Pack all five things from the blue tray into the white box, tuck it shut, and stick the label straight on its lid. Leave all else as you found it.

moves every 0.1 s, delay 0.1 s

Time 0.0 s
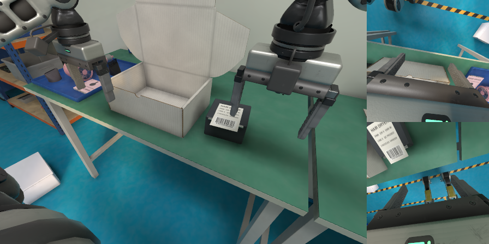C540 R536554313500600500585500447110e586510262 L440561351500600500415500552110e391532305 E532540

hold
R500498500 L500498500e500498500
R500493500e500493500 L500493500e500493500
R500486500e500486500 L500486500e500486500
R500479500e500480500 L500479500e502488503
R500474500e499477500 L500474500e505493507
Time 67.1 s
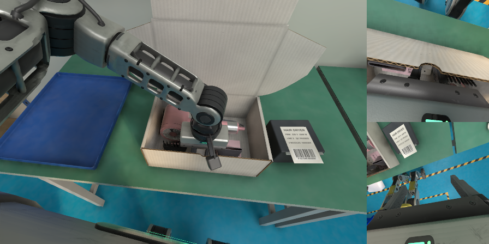C554 R593554274500600500598500479110e627526215 L510620306500600500401500510036e448532322 E512554

hold
hold
hold
L500492500
L500482500
L500469500
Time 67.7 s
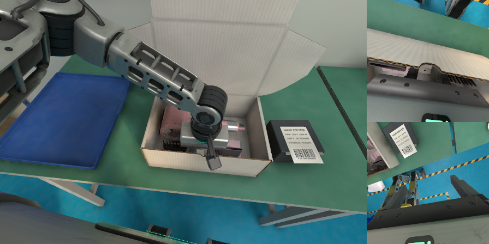C554 R593554274500600500598500479110e627526215 L510617306500600500401500510036e447530322 E512554

L500459500
L500453500e493470498
L500451500
L500452500
L500456500
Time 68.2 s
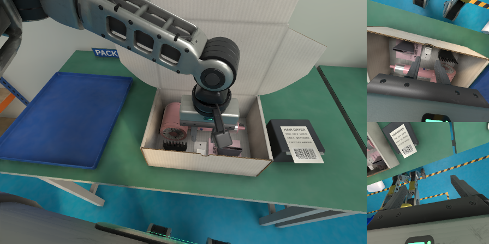C554 R593554274500600500598500479110e627526215 L510591306500600500401500510036e443515320 E512554

L500467500
L500478500
L500489500
hold
hold
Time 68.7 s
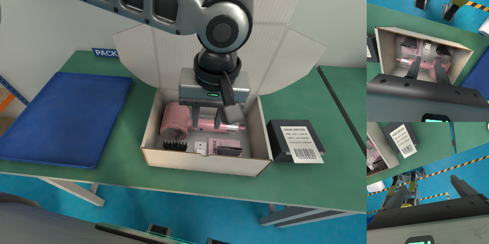C554 R593554274500600500598500479110e627526215 L510580306500600500401500510036e441510319 E512554

hold
B495500504
B483500514
B468499527
L498499497 B458499535
R499499499 B458499536
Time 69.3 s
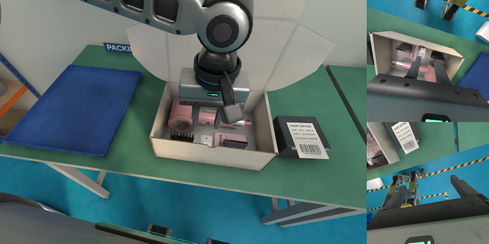C554 R593554274500600500598500479110e627526216 L510580306500600500401500510036e441510319 E512554

B467499528
B482499515
R502501501 L502501502
hold
hold
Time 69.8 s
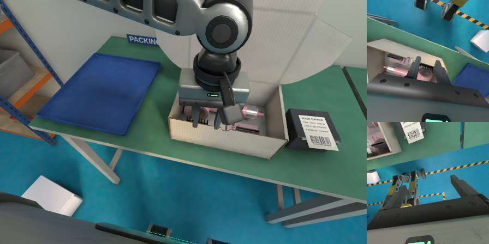C554 R594554274500600500598500479110e626526215 L510580306500600500401500510036e441510319 E512554

hold
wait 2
E499499
E488493
E466479
E444465
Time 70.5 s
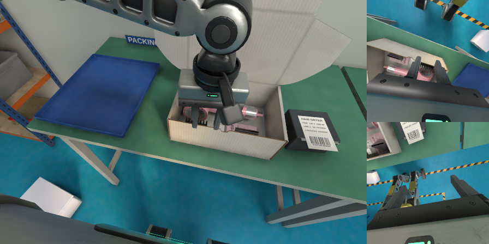C553 R592554276500600500598500482110e627526219 L508580306500600500400500508036e439511318 E511553

E438461
E453470
hold
hold
hold
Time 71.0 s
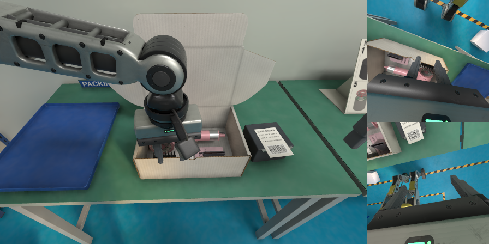C544 R579557296500600500600500506110e627529249 L490583305500600500401500483036e420514299 E496544

hold
hold
hold
R499500506500503501497 L495497504501504500500
R497499513499508502500 L489493510502509499500
R495499522498514503493 L481488518503516498500
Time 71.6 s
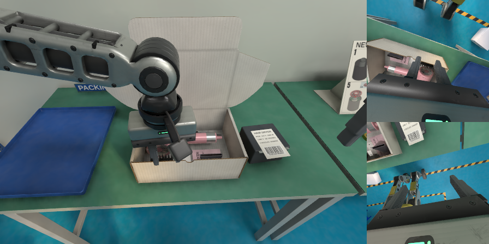C544 R578557299498600499600502501107e626529252 L487582307501600502401501489036e417513297 E496544

R493499531498519504483 L473483524504523498500
R491498540498523505500 L467479529505528497500
R490497546497527506490 L464477533505531497503
R489497549497529506500 L462476534505533497500
R489497550498529506490 L462476534506534497500e474502481
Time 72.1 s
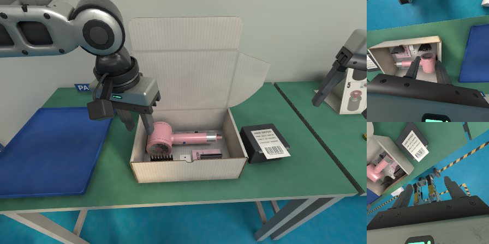C544 R573555321488599497589510456080e620526268 L470570323509599508409505541039e399515288 E496544

R489497549498529506500e483492530 L462476533506533497500e479502483
R489497549497530506490 L463475534506533497500e484504487
R490497551498530506500 L464477534506534497500e490504492
R490497551498529506490 L465479535506533497500
R490497550498529507500 L468482539507531497500
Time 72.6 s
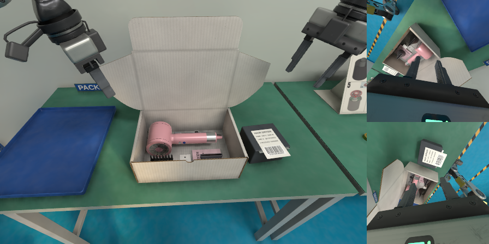C544 R568554349476597502551514415050e609522285 L449557342522597509451503587039e392517282 E496544

R490497549498529506493 L472486542508529498500
R491497544498526505500 L477491545510525499500
R493497537499521505497 L482495544510520499500
R495498527499515503500 L488497535508514499500
R497499517500510502500 L494499524506509500500
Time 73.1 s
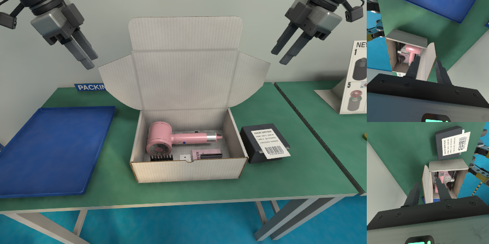C544 R563552370469595509508513401040e595520297 L437552364530595512491490599039e401519290 E496544

R499499508500505501500 L498500512
Le502496501
hold
hold
R498506501 L502506500500500500500
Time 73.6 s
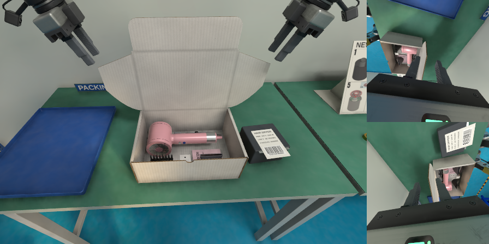C544 R563552373468594511504513401040e593520299 L437553367530594514494487599039e403518292 E496544

R495513501499499500496 L504512500499500500497
R493519501497499500500 L505518500496500500500
R492522501495500499497 L507522500495500500495
R492524500494500499500 L508524500495500500500
R492522499495500500497 L508523500495500500500
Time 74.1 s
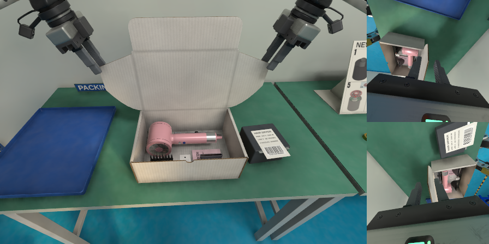C544 R559563373469595504505506400033e590524301 L440563367530595508494494600032e405522294 E496544

R494519499496500500500 L506519500495500500500
R496515500497500500500 L505514500496500500500
R497508500498500500500 L502508500
R498502500 L501503500500500500497
hold
